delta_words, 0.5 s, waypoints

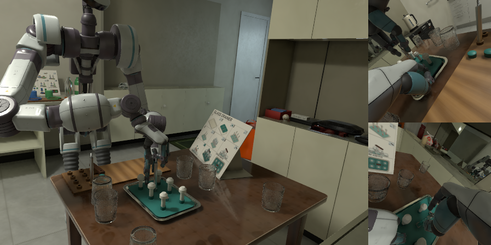R -84 429 1015, 2 100 -1, 91 -2 -42, 18, tips 20 31 152, 24 84 156, 9 55 93. L -120 548 1141, -1 100 -4, -14 4 99, 0, tips 45 -95 117, 40 -136 150, 8 -50 80. Base. Camera 572, 2 24 97, 100 -7 0

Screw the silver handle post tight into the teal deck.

R left 1 down 1 near 5 ccw 20 tipleft 1 close 4t501503501i500498500m500500500 L down 11 away 4 tipaway 4t500500500i499516504m500500500 B500499500
